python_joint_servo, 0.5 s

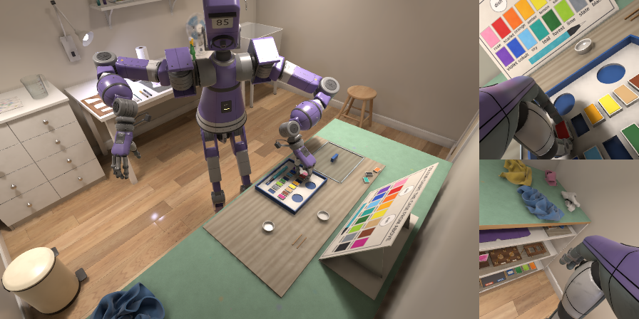R joints 85 116 -80 135 -123 52 -121, 312 -451 187, 0 0 -100, 91 -42 0, 96, tips 15 -12 123, 21 106 124, 4 106 125, -13 107 122. L joints 72 60 -86 123 23 -83 102, 428 247 32, 1 0 -100, -86 -51 -1, 14, tips 15 -27 125, 15 -67 125, 7 -44 65, -10 -42 58. Torso joints 494. Base. Camera 1157 -237 854, -73 19 -65, 28 96 -3
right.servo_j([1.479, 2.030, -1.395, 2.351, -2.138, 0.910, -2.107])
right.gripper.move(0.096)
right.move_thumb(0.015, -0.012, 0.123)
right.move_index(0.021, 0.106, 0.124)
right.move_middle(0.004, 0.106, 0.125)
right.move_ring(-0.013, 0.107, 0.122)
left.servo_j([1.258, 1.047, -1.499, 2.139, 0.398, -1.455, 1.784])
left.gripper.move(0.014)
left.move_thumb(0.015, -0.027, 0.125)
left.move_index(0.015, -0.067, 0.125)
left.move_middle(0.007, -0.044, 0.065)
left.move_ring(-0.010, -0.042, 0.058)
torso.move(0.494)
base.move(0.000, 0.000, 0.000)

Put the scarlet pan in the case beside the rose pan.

left.servo_j([1.258, 1.047, -1.499, 2.138, 0.397, -1.454, 1.785])
left.gripper.move(0.018)
left.move_thumb(0.015, -0.023, 0.125)
left.move_index(0.015, -0.071, 0.126)
